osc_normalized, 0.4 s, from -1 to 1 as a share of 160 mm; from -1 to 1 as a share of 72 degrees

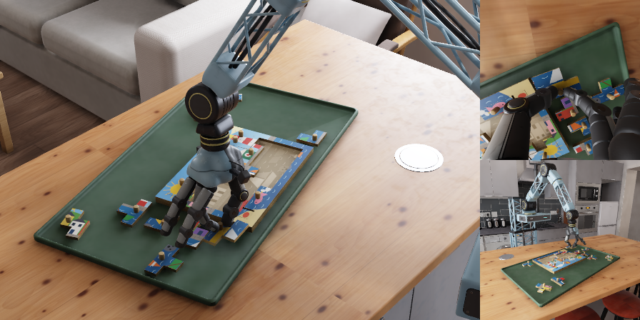R 706 12 67, -9 13 -99, 47 88 7, 9, tips 0 -16 176, 30 117 163, 0 16 178, -30 116 164. Base. Camera 73 1161 1160, 37 -73 -58, -90 -44 -3

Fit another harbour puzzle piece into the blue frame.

[-0.017, -0.200, 0.044, 0.004, 0.005, -0.366, 1.00, 0.000, 0.000, 0.000, 0.000, 0.000, 0.000, 0.000, 0.000, 0.000, 0.000, 0.000, 0.000, 0.000, 0.000, 0.000]
